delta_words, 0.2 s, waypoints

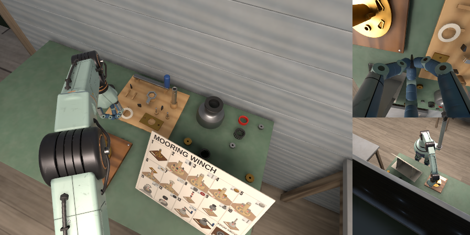R -224 711 429, 12 98 -13, 70 1 72, 4, tips 0 -9 147, 10 6 147, -8 5 146. Base. Camera 867, 3 86 51, 100 -4 0

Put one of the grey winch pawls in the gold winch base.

R left 45 down 19 near 18 tipnear 3 ccw 6 close 4t500507497i492492494m507497496 B500500500
